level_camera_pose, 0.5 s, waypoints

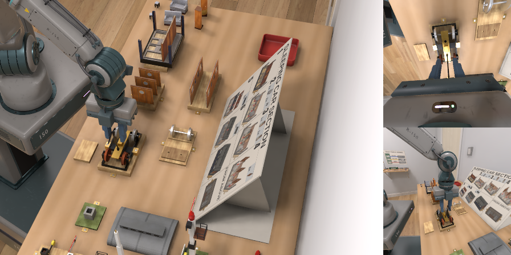R -202 1086 874, -2 100 -4, 96 0 -29, 28. Camera 1190, -1 77 64, 100 1 0
R450771469498600496596500471028

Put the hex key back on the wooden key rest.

R451774469481597484567501426028
